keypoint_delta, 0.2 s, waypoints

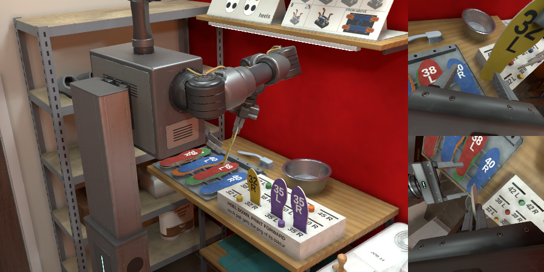R 106 691 1701, -32 94 6, 94 33 -4, 4. L 37 793 1765, 77 62 -14, -7 -13 -99, 81. Base. Camera 1722, -1 39 92, 100 4 0

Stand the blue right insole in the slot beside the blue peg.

R490499477519507489511501495 L512504491488524512467528512 B500500500
